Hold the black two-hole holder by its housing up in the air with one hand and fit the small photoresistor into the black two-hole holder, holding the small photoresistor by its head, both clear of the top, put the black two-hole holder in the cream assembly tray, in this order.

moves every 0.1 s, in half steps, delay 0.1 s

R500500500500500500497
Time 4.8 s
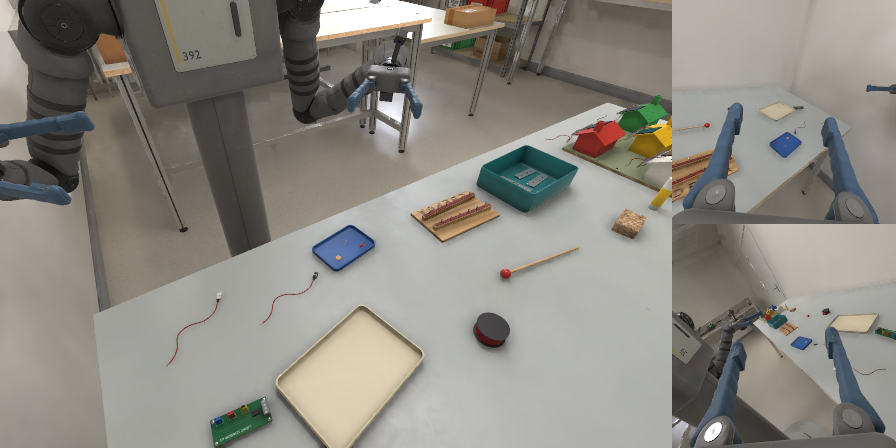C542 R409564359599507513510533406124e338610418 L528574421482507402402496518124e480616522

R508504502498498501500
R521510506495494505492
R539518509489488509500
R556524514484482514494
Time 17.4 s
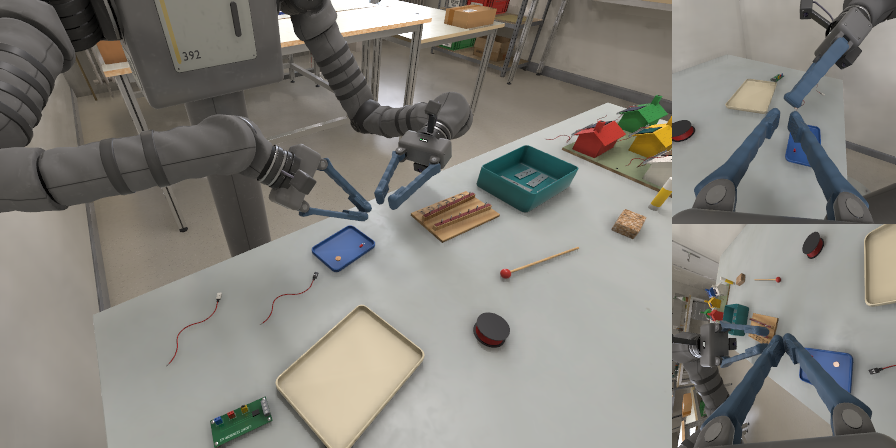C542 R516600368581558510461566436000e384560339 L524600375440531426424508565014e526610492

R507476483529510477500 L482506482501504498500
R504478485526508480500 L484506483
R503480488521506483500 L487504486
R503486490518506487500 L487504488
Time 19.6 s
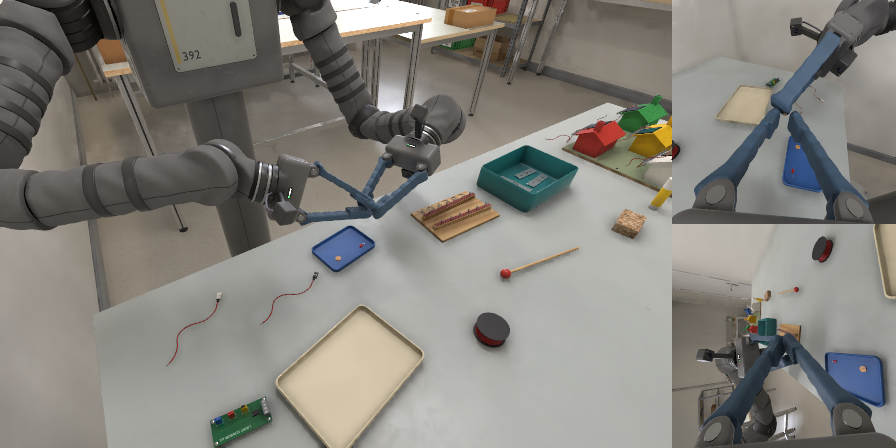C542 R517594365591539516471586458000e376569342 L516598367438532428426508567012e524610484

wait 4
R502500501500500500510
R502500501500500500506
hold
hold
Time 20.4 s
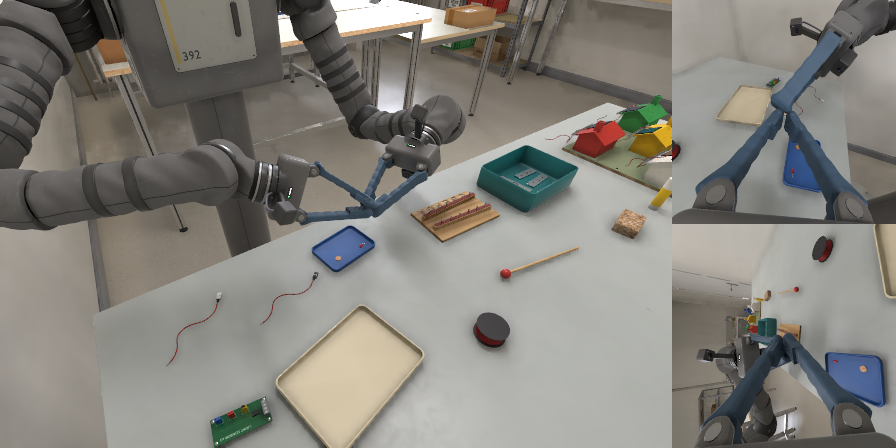C542 R517594365591539516471586458001e376569342 L516598367438532428426508567003e524610484

R500500500
hold
R493496494
R484486483
R472482473499502502500
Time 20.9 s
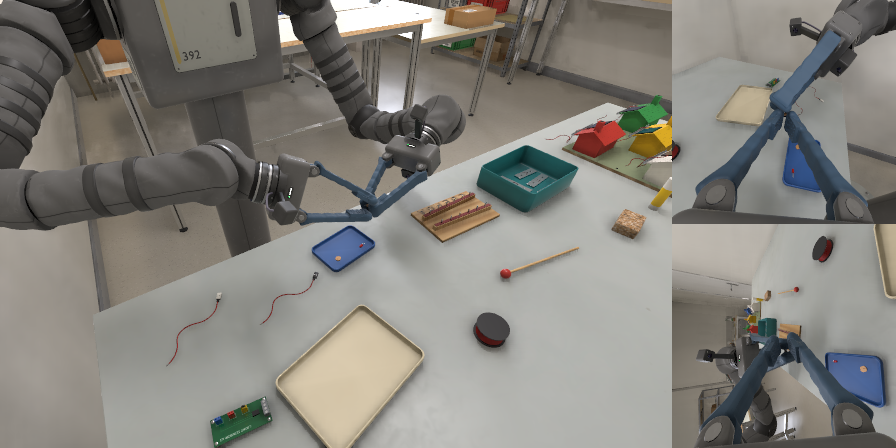C542 R517594365591539516471586458012e376569342 L516598367438532428426508567003e524610484

R465482469502506509500
R464492473503510518504
R466508480505518526500
R468522487505524533506 L500500500504500501500
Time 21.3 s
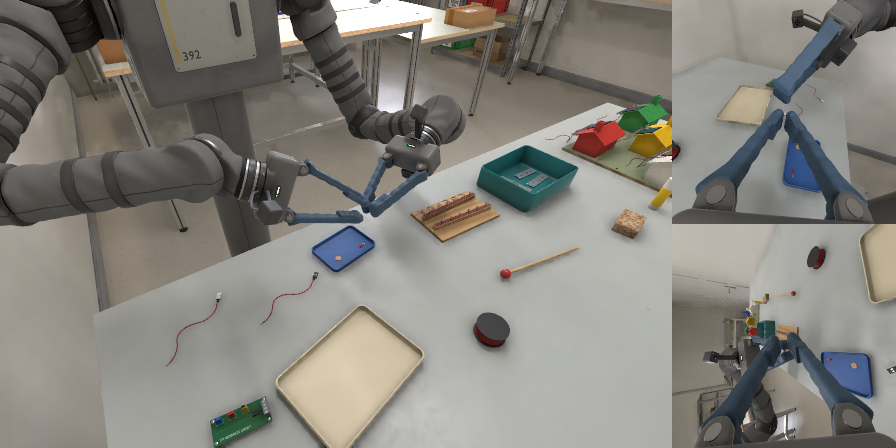C542 R513592360590542514467585459012e371565341 L516598367438532428426508567003e524610484

R470530489506528537500 L502498501507498506500
R471532492506530539503e531472486 L502494501511496513500
R473534492507530541500e540466484 L506492502515494519500
R473536494506530543500 L506488500520492526500
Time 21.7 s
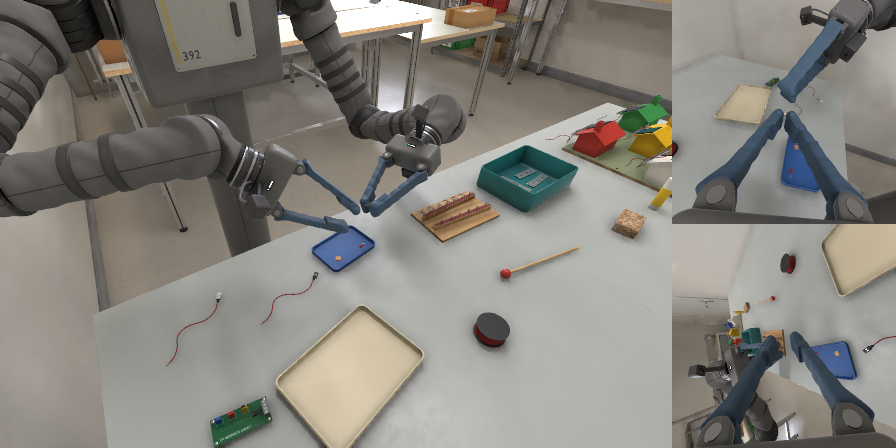C542 R508595358582557504447578467021e373563340 L516598367438532429426504567003e524610483

R473536494506530543500 L508488500525490530500
R471536494506530543505 L508486500528488535500
R471534494507530541500 L508484502529486535500
R469534493507530541500 L508484502529486537500
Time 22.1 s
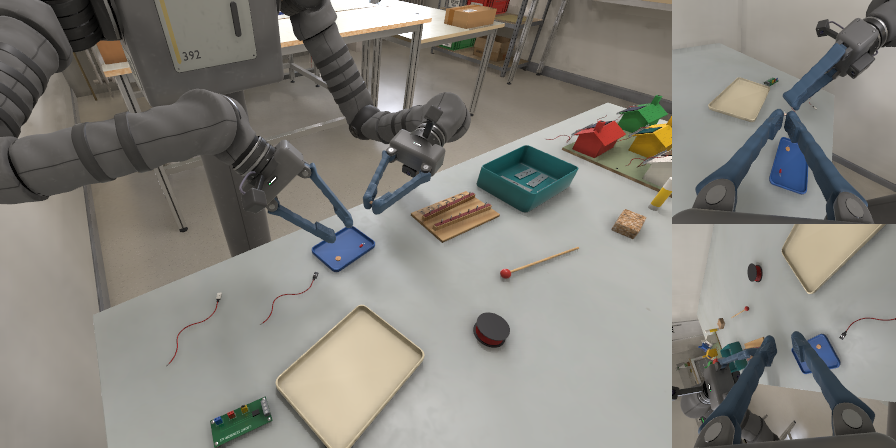C542 R504601357567574494426565480026e380557338 L517596367436531429423485562003e524610482

R468534495506530543500 L508484502529488537500e490504485
R470534498506530543505 L508484502529488537500
R470534496506530543500 L510484503529488537500
R470532498507530541503 L510484501529488537500
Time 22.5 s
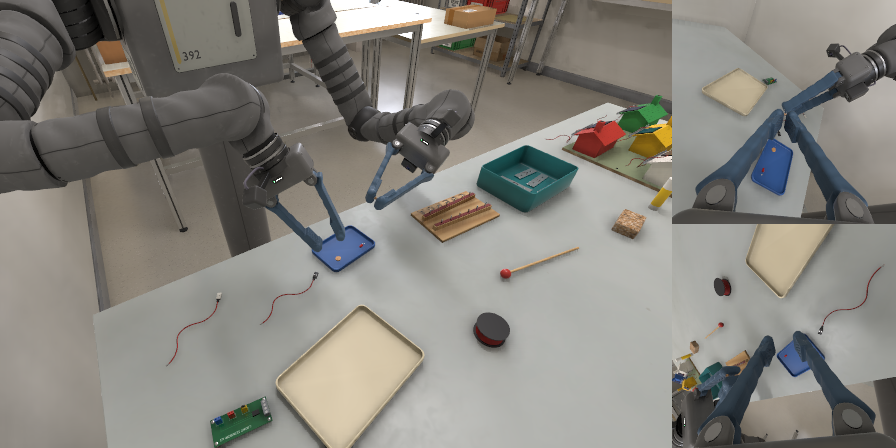C542 R499607356547587488412547495031e390552336 L519594368435529429425461553003e523610480

R470532496507530541500 L508486500529488537500
R471530498505528541500 L508484500531486538500
R473532499506528539500 L510484503531486538500e488504484
R478536498505524535500 L510484503531486538500
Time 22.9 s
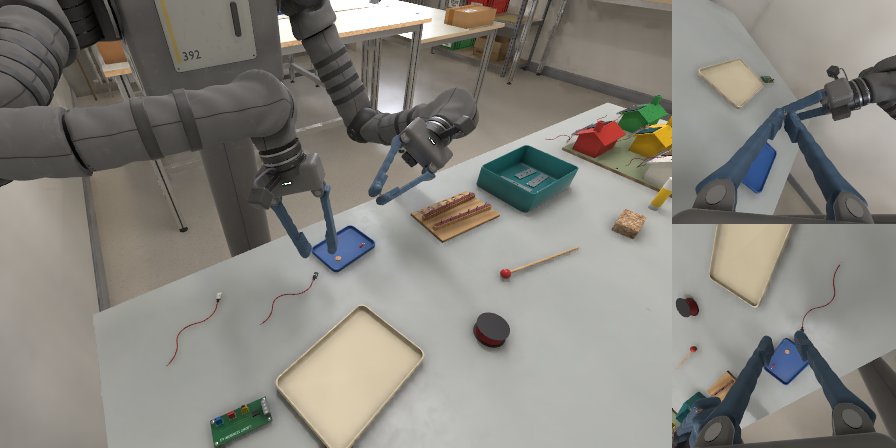C542 R494612356524596485404526511034e400547337 L520591368434527430432438540003e523610478

R482542499504522530500 L508484500529488537500
R488546499503518526503 L508484500529488537500
R494548500502516521503 L508484500529488537500
R496544501503512518503 L510484503529486537500
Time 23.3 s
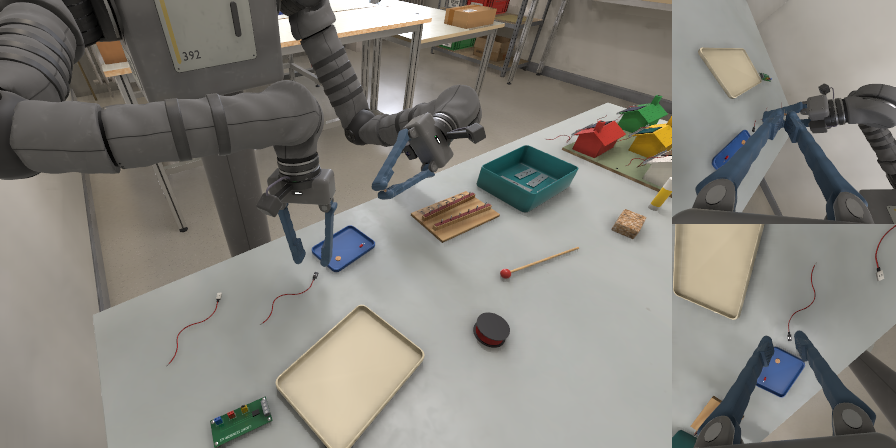C542 R491618355506599486403509524034e409546339 L521589368434525429445420524003e521610475

R498536501502510513503 L510484503528486539500
R498526501 L508484502528488539500e484504483
L510486501530488540500
L508486500531488538500
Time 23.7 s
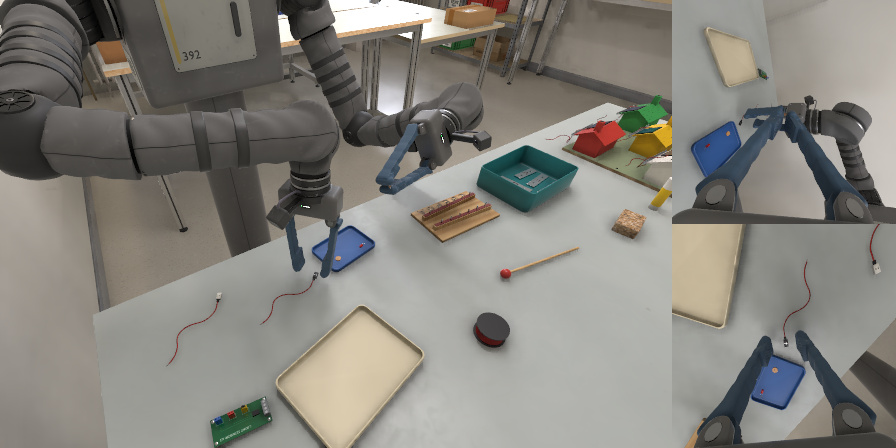C542 R491624355496599487405501530037e414548341 L523586369434522428462408507003e519611473

L510486501531488538500
L510484501529488537500
L510484501529488537500
L508484500528488535500e485502481
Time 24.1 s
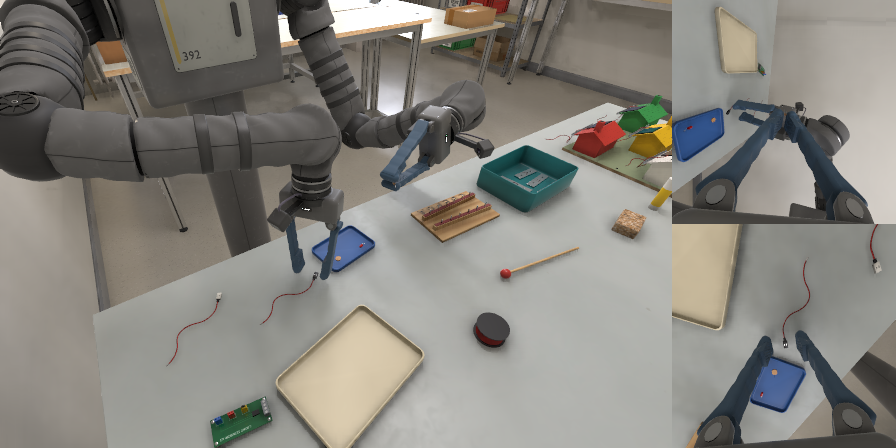C542 R491625355496599487405500530037e414549342 L524584369435520427482402490003e518611471

L508486500528488535500
L506486502524490532500
L508488500521490527500
L506490502518492524500
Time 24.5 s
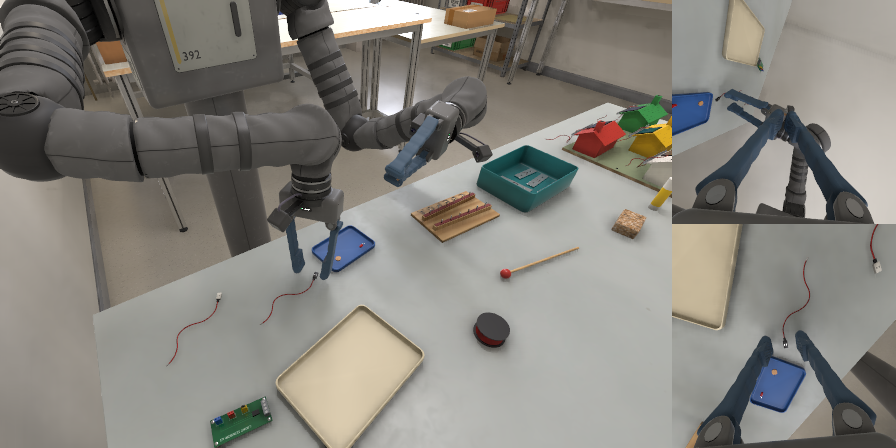C542 R491625355496599487405500530037e414549342 L526582369436518425502403475003e516611468

L504492499517492519500
L504494501514494516500
L502496501511496513500
L502496501
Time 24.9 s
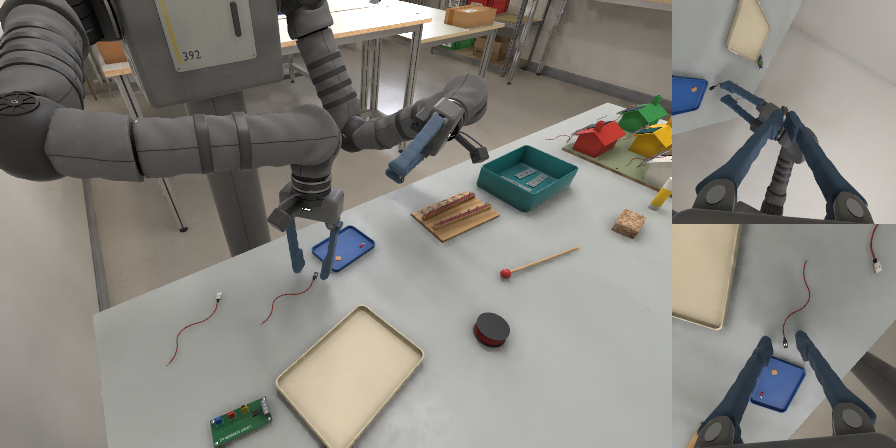C542 R491625356496599487405500530037e414549342 L527580369437518424515407466003e515611467

hold
hold
L500500500
hold
hold
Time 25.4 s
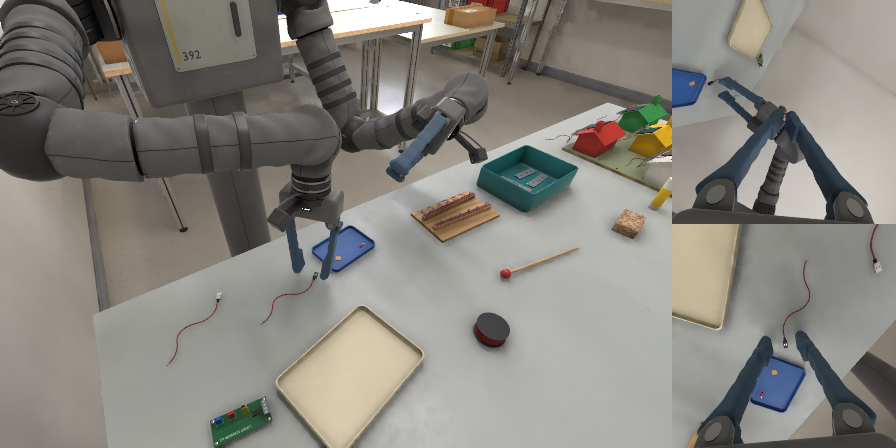C542 R491625355496599487405500530037e414549342 L527580369437517424518409464003e515611466

R500514500500500500473
R500526500
R498538499
R498538499
R500532500
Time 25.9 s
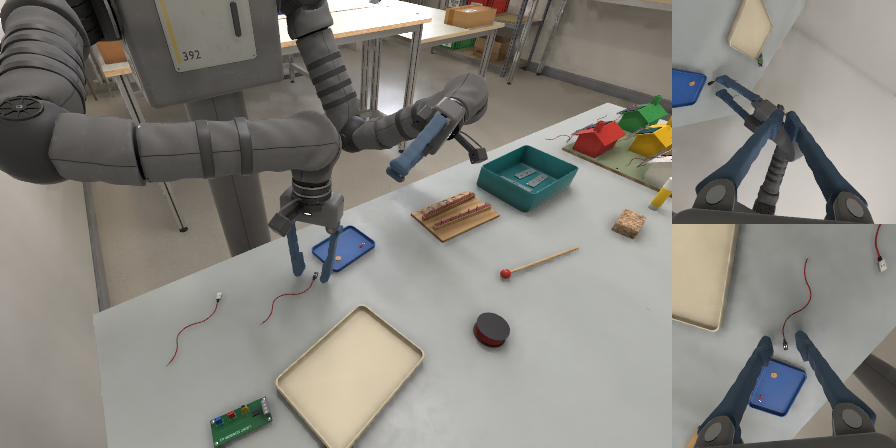C542 R491628355496599487405500530030e414550342 L527580369437517424518409464003e514611467

R501526498
hold
hold
R500506500
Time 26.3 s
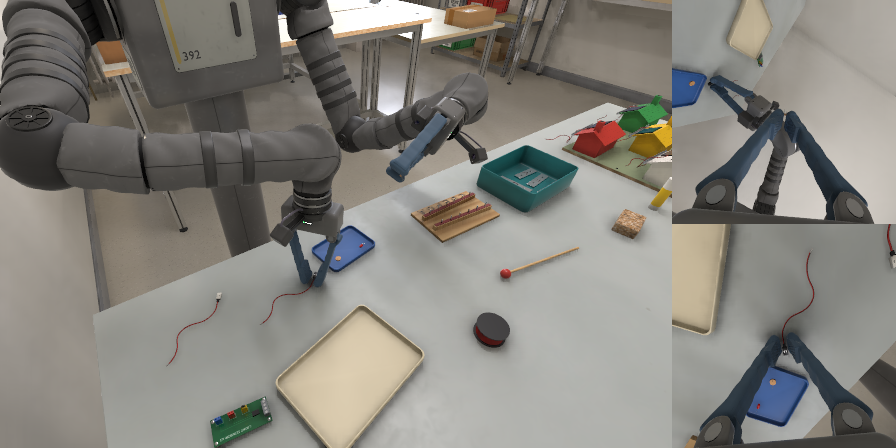C542 R491632355496599487405500530010e414553343 L527580369437517424518409464003e514611467

R500506500500500500495
R500506500500500500495
R500506500500500500495
R500506500500500500494
hold
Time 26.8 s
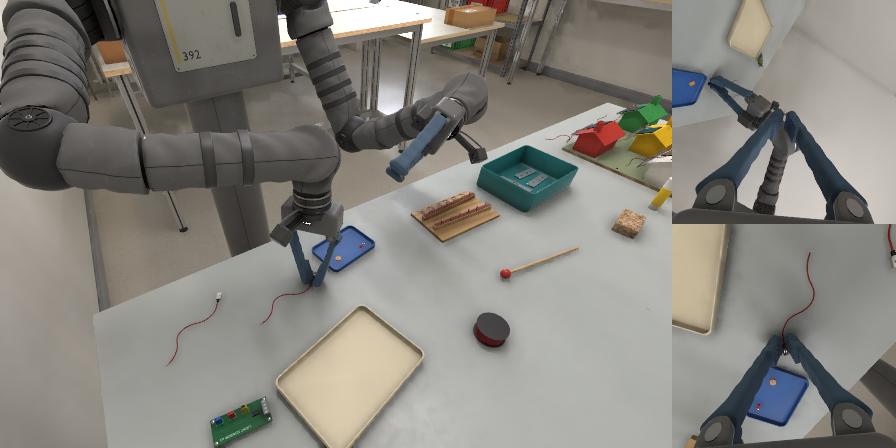C542 R491632355496599487405500530006e414553343 L527580369437517424518409464003e514611467

hold
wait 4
R500494500
R500480500501498496500
R502456501502496494500
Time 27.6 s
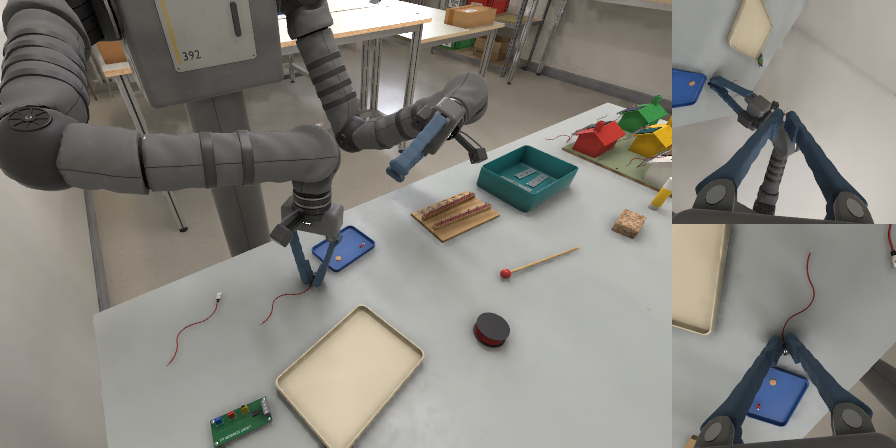C542 R491632355496599487405500530005e414553343 L527580369437517424518409464003e514611467

R504434499505496489500
R520422495509492484500
R536418491512490479500
R556416487515486471500
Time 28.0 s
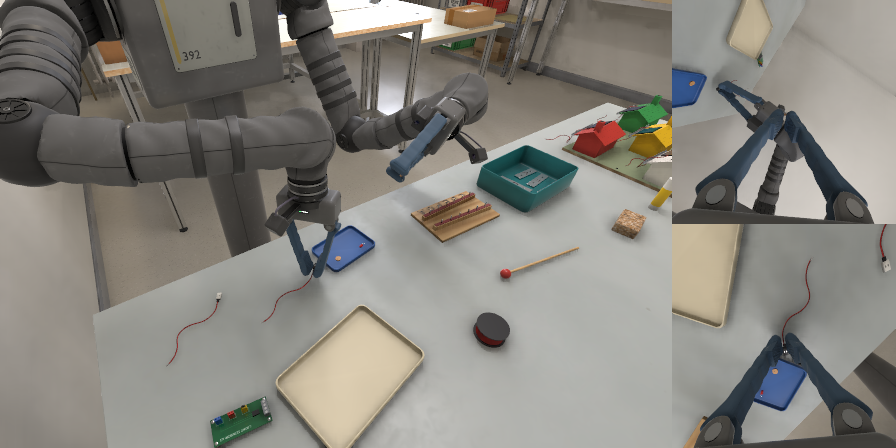C542 R492624355501599489404504528005e411550341 L527580369437517424518409464003e514611467

R571418485518482466500
R578420483519482462500
R582422482520480460500
R582422482520482458500
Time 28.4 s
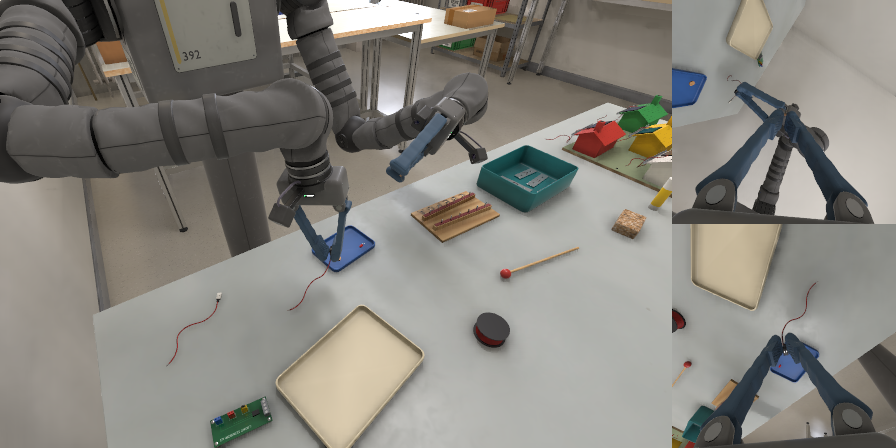C542 R501611353518598499404518521005e408548339 L527580369437517424518409464003e514611467

R582422482520482458500
R582424484520482458500
R579426485518482459500
R574434494517484463500
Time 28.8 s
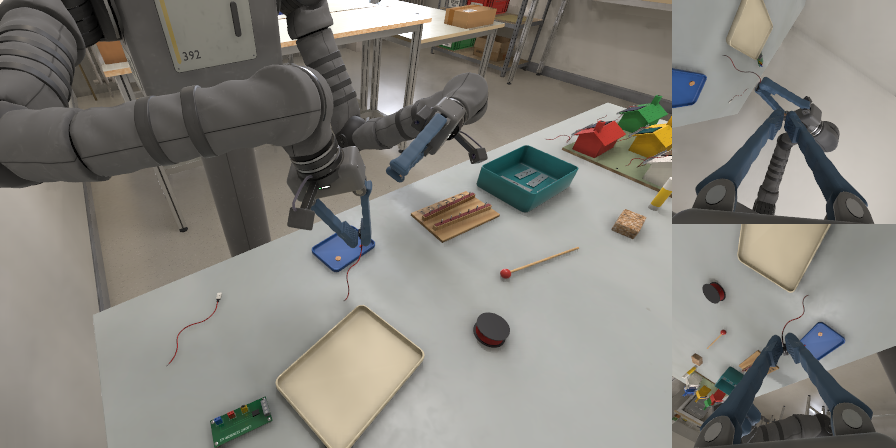C542 R514599351538592513408536514005e407550339 L527580369437517424518409464003e514611467

R565440504515486469500
R557454520511490474500
R547464532510492480500
R539472540506494485500
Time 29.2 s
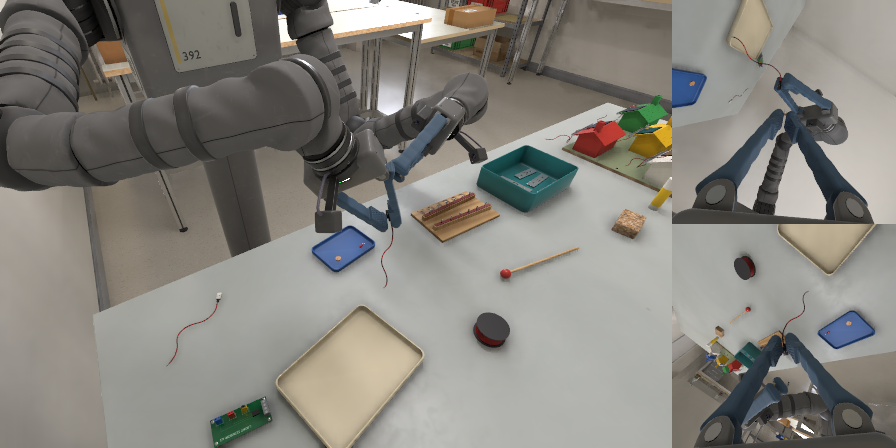C542 R525590351551583524414550510005e410552341 L527580369437517424518409464003e514611467

R532478542505496489500
R523486536505496491500
R517490528
hold
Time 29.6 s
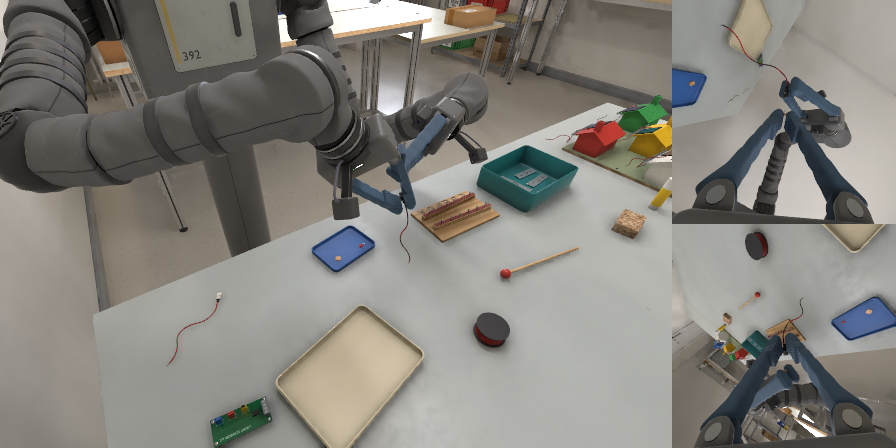C542 R530586357556578528418556510005e412554342 L527580369437517424518409464003e514611467

hold
hold
hold
hold
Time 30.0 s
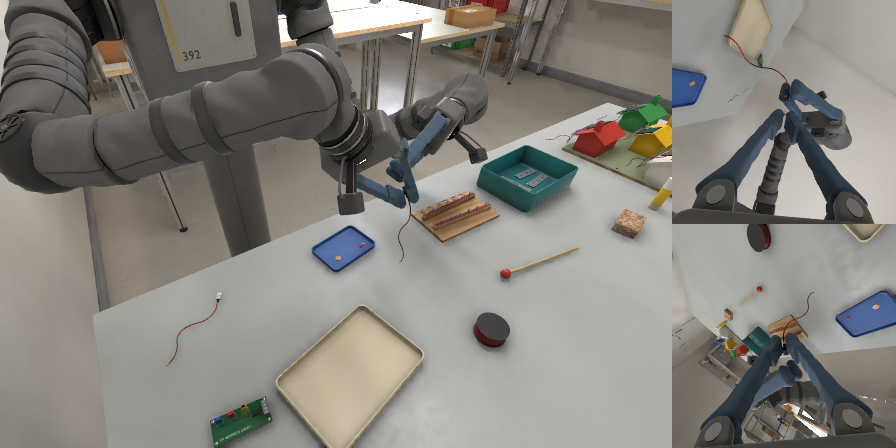C542 R531585359557577529418557510005e413554343 L527580369437517424518409464003e515611467

hold
hold
hold
hold
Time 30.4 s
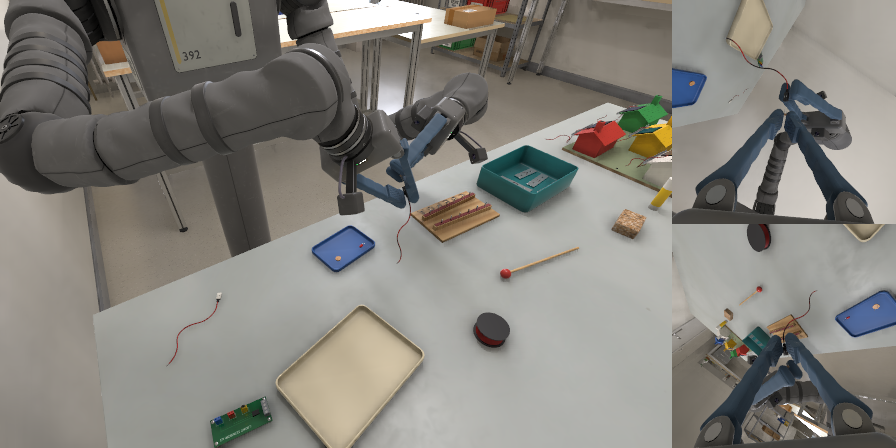C542 R531585359557577529418557510005e413554343 L527580369437517424518409464003e515611467

hold
hold
hold
hold
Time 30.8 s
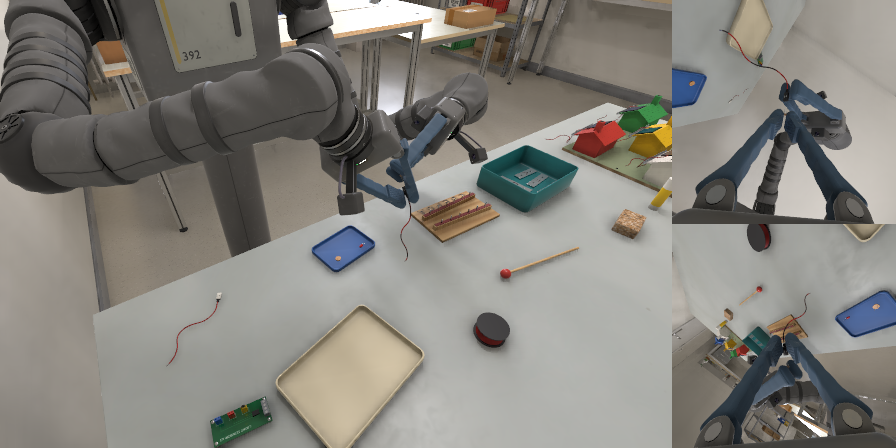C542 R531585359557577529418557510005e413554343 L527580369437517424518409464003e514611467

R500500500501504490500
R499500502502508478500
R499500502504512466500
R499498502503514459500
